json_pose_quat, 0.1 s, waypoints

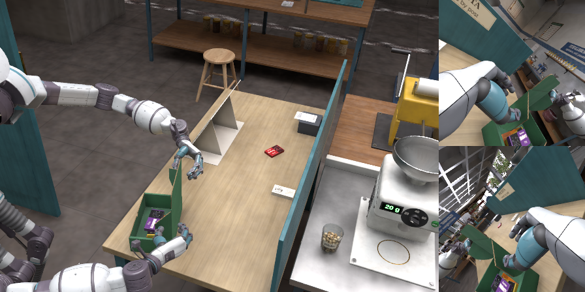R 816 -173 970, -26 93 -26, 96 27 0, 48, tips 21 24 153, 30 92 154, 6 92 154. L 799 145 970, -22 -94 -26, -97 24 -2, 46, tips 22 -25 153, 30 -90 155, 6 -92 154. Base. Camera 1078 -1207 2135, -8 80 -60, 99 12 3
{"right": {"position": [0.816, -0.173, 0.970], "rotation": [0.486, -0.480, -0.633, -0.365], "gripper": 0.048, "thumb": [0.021, 0.024, 0.153], "index": [0.030, 0.092, 0.154], "middle": [0.006, 0.092, 0.154]}, "left": {"position": [0.799, 0.145, 0.970], "rotation": [0.473, 0.487, -0.629, 0.380], "gripper": 0.046, "thumb": [0.022, -0.025, 0.153], "index": [0.030, -0.090, 0.155], "middle": [0.006, -0.092, 0.154]}, "base": [0.000, 0.000, 0.000]}

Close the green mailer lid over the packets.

{"right": {"position": [0.789, -0.134, 0.967], "rotation": [0.479, -0.492, -0.623, -0.373], "gripper": 0.018, "thumb": [0.023, 0.049, 0.148], "index": [0.030, 0.077, 0.151], "middle": [0.006, 0.084, 0.152]}, "left": {"position": [0.776, 0.108, 0.968], "rotation": [0.481, 0.476, -0.637, 0.369], "gripper": 0.021, "thumb": [0.022, -0.042, 0.150], "index": [0.030, -0.078, 0.153], "middle": [0.006, -0.084, 0.153]}}
